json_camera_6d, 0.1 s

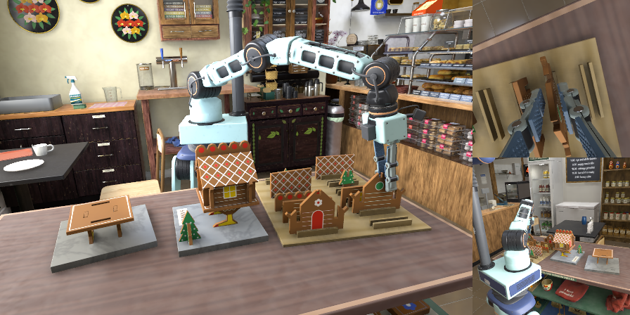R 396 61 811, 21 92 33, 14 31 -94, 22. Base. Camera 427, -4 -95 -31
{"arm": {"position": [0.396, 0.061, 0.811], "rotation": [0.968, -0.244, 0.065, 0.140, 0.306, -0.942], "gripper": 0.022}, "base": [0.000, 0.000, 0.000]}

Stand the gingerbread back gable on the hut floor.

{"arm": {"position": [0.395, 0.062, 0.811], "rotation": [0.967, -0.245, 0.063, 0.140, 0.309, -0.941], "gripper": 0.006}, "base": [0.000, 0.000, 0.000]}
